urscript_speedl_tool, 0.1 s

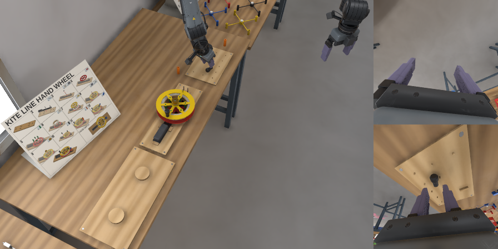R 102 1227 1272, 26 92 28, -73 0 68, 34. L 595 979 1062, 0 100 0, 94 0 34, 94. Base. Camera 2097, 0 81 59, 100 0 0

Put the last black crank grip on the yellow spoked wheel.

speedl(in_tool([0.056, -0.005, 0.119, 0.00, 0.00, 0.00]), a=5) # right
rq_move(162) # right
speedl(in_tool([0.000, 0.000, 0.000, 0.00, 0.00, 0.00]), a=5) # left
rq_move(0) # left
set_base([0.000, 0.000, 0.00])
